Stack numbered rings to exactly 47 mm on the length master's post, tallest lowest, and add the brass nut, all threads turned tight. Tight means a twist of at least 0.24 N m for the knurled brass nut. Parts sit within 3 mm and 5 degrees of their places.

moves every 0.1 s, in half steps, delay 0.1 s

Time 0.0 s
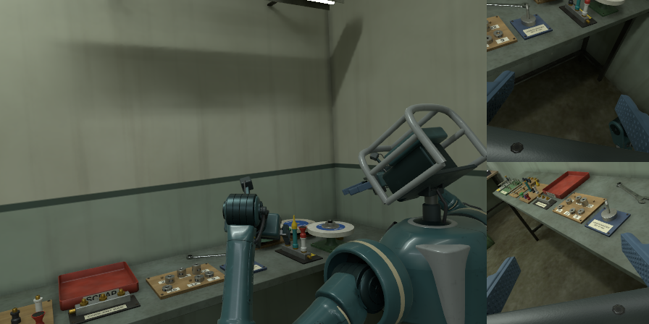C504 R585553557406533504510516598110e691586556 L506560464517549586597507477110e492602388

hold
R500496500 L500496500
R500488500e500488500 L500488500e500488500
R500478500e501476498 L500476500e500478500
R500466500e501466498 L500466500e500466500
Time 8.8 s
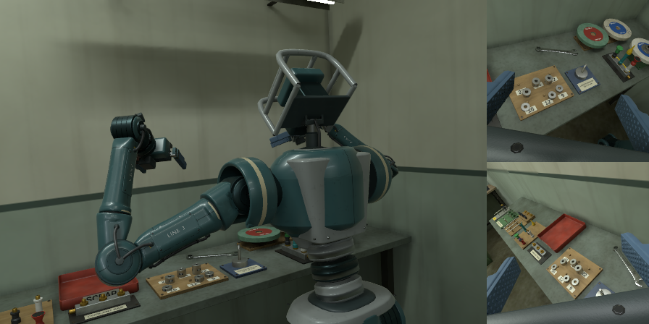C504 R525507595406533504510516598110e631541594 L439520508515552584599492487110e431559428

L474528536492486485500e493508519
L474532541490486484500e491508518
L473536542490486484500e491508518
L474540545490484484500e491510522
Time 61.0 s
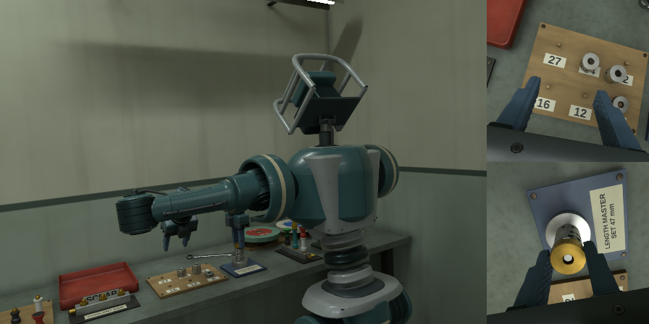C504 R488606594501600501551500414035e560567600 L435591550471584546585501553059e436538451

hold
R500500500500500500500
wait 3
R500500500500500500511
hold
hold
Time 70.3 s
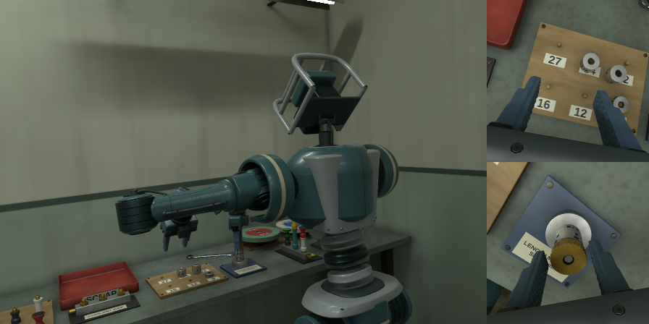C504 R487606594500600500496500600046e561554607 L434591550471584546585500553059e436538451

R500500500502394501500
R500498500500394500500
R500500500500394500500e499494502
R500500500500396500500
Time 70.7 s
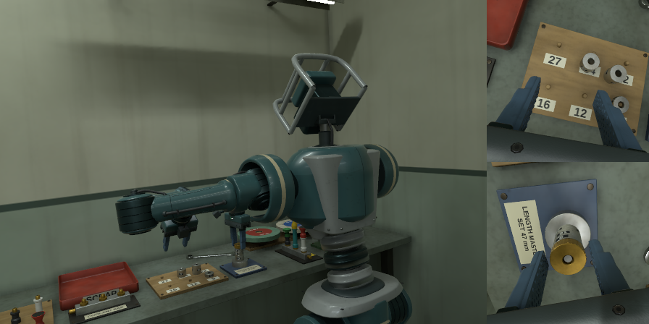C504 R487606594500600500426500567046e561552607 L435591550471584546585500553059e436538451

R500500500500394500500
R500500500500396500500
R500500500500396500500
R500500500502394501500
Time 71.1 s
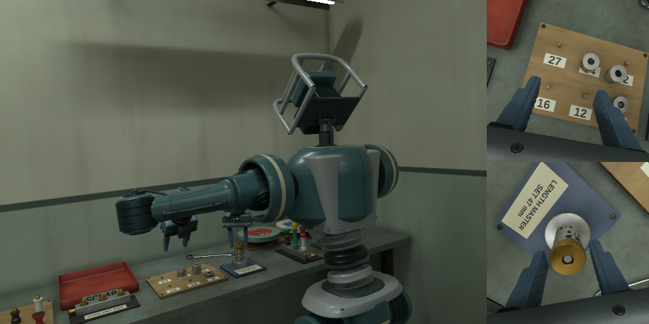C504 R488606594500600500400500492046e561549608 L434591550471584546585500553059e436538451

R500500500502396501500
R502500501500394500500
R500500500500394500500
R500500500500422500500
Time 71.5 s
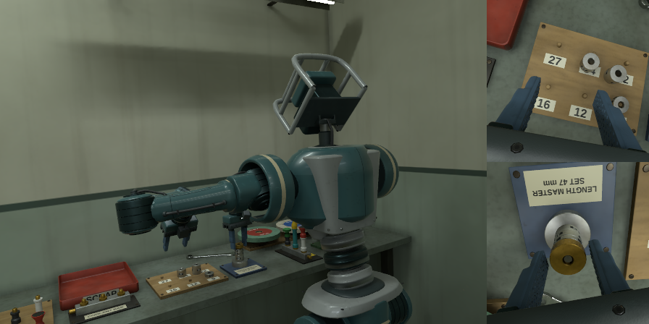C504 R488606594500600500436500423046e561547608 L434591550471584546585500553059e436538451

R500500500500464500500
hold
R500500500500500500481
hold
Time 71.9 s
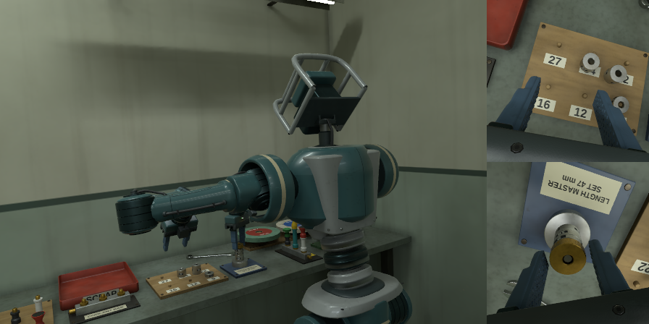C504 R488606594500600500449500414043e561547608 L434591550471584546585500553059e436538451

hold
hold
hold
R500500500500528500500
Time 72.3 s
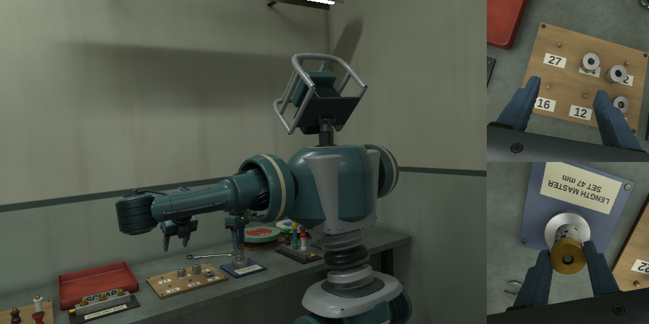C504 R488606594500600500449500414035e561547608 L434591550471584546585500553059e436538451

R500500500500572500500
R500500500500598500500e499514497
R500500500500604500500
R500500500498606499500
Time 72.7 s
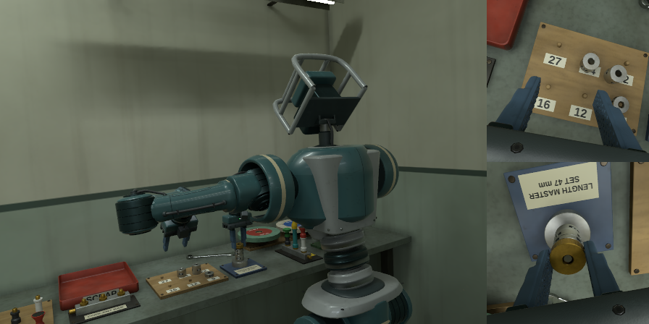C504 R488606594500600500407500463035e561549608 L435591550471584546585500553059e436538451

R500500500498604499500
R500500500500606500500
R500500500500606500500
R500500500498606499500
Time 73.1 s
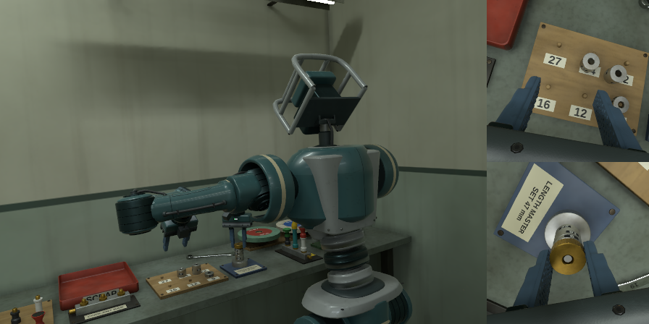C504 R488606594500600501409500541035e561551608 L434591550471584546585500553059e436538451

R500500500498606499500
R500500500500604500500
R500500500500606500500e500516496
R500500500498606499500
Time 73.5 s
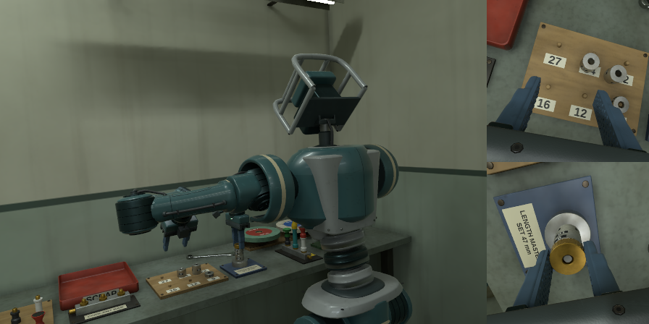C504 R488606594500600501467499594035e561553607 L434591550471584546585500553059e436538451

R500500500497606501490
R500500500499604502500
R500500500500604500500
R498500499498604499500
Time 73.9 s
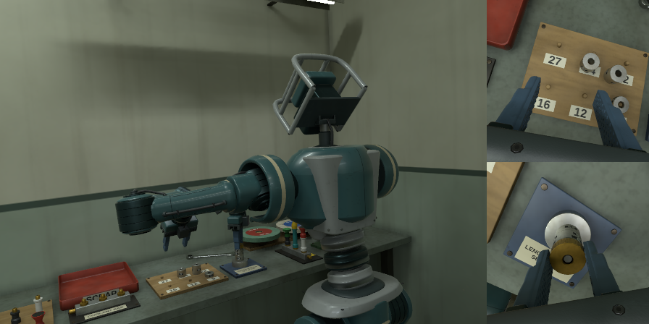C504 R488606594500600501545499589035e561556606 L434591550471584546585500553059e436538451

R498500499497604501500e499518493
R498500499499606502500
R498500499499604502500
R498500499497606501500
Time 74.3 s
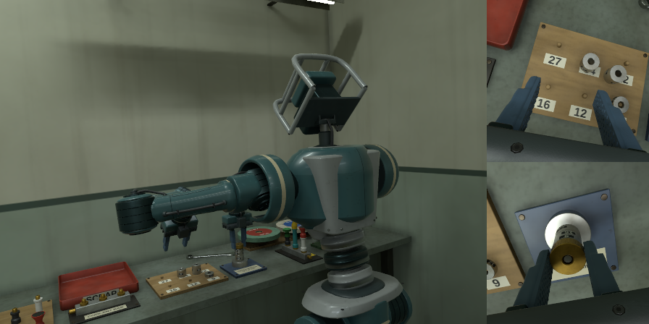C504 R488606594500600501595499530035e561560605 L434591550471584546585500553059e436538451

R498500499497608501500
R498500499499604502500e499524488
R498500499499604502500
R498498499499606502500
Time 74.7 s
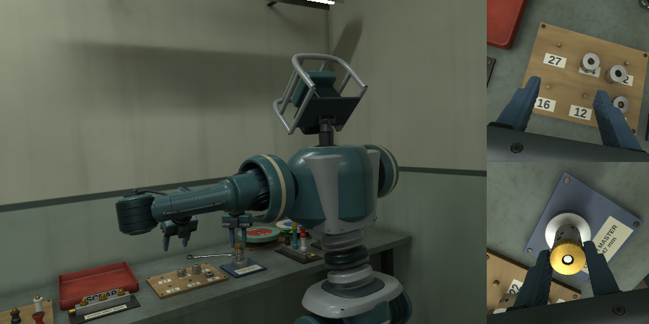C504 R488606594501600501588500452035e561564602 L435591550471584546585500553059e436538451

R498498499499606502500
R498498499499578502500
R498498499499534502500
hold
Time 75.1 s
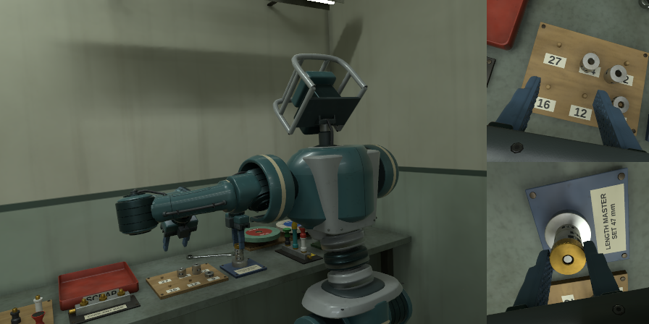C504 R488607594501600500549500413035e561567600 L434591550471584546585500553059e436538451

hold
R498498499499498502511
hold
R498498499500500500500
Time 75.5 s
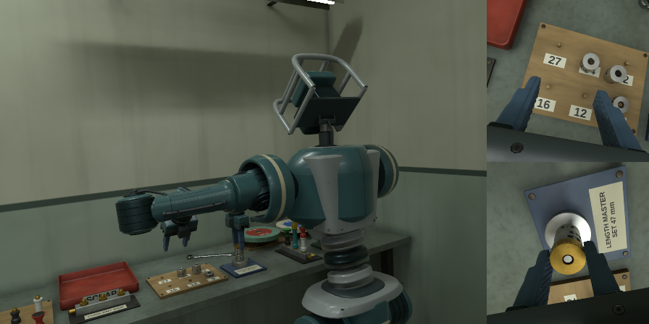C504 R487606594500600500549500413044e561567600 L434591550471584546585500553059e436538451

hold
R502502501500490500500
R502502501500450500500
R500500500500412500500
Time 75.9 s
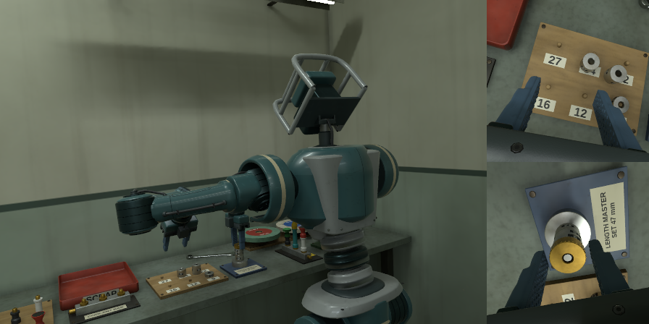C504 R488606594500600500563500422046e561566601 L434591550471584546585500553059e436538451

R500500500502398501500
R500500500502394501500
R502500501500396500500
R502500501500396500500
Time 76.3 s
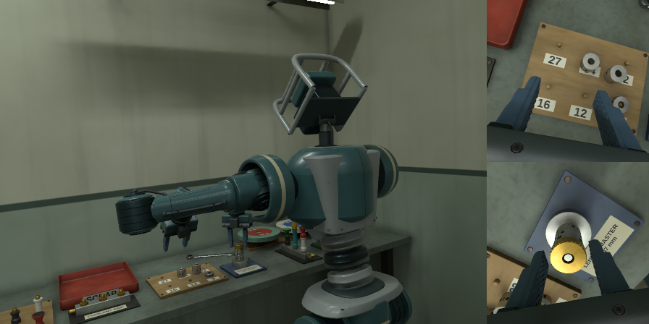C504 R488606594500600501600500490046e561561604 L434591550471584546585500553059e436538451

R500500500500396500500e499486506
R500500500500394500500
R500500500500394500500
R500500500502394501500
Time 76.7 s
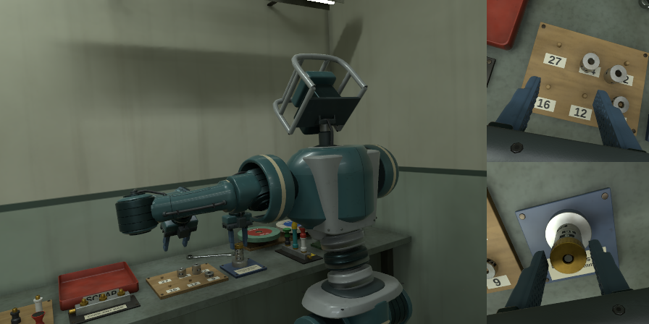C504 R488606594500600500576500565046e561558605 L434591550471584546585500553059e436538451

R500500500502396501500
R500500500500396500500
R499500502500394500500
R500500500500394500500
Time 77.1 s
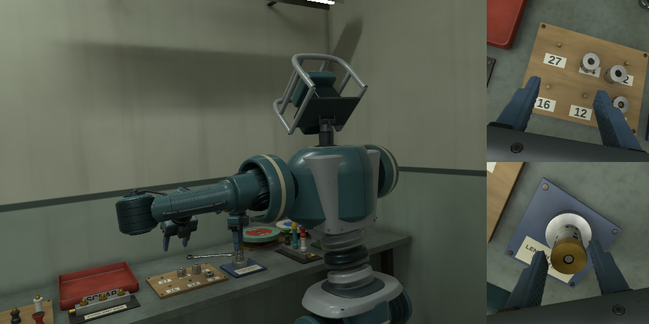C504 R488606594500600500506500600046e561554607 L434591550471584546585500553059e436538451

R500500500500396500500e499494502
R500500500500394500500
R500500500502396501500
R500500500502394501500
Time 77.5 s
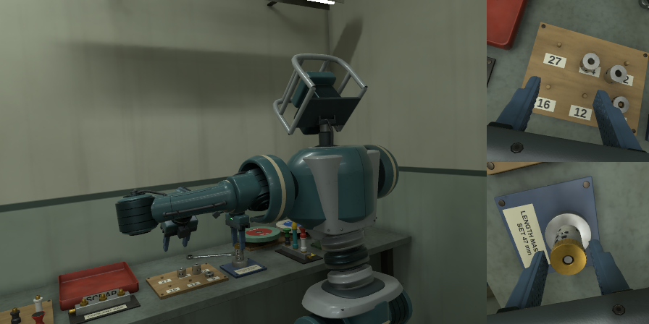C504 R487606594500600500433499574046e561552607 L434591550471584546585500553059e436539451

R500500500500392500500
R500500500500394500500
R500500500500394500500
R500500500500394500500
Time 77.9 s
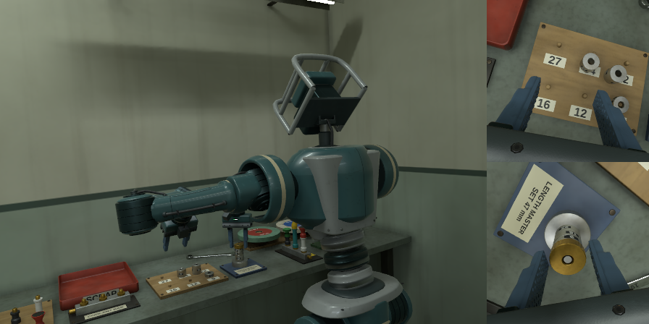C504 R488607594500600500400500502046e561549608 L434591550471584546585500553059e436539451

R500498500500394500500
R500500500500396500500
R500500500502394501500
R500500500502406501500
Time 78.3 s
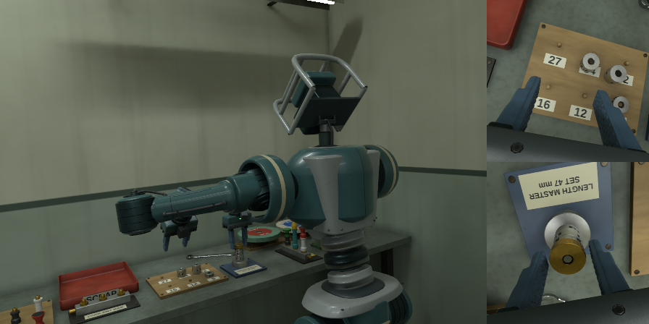C504 R487606594500600500429500430046e561547608 L434591550471584546585500553059e436539451

R500500500500442500500
hold
R500500500
R500500500500500500481
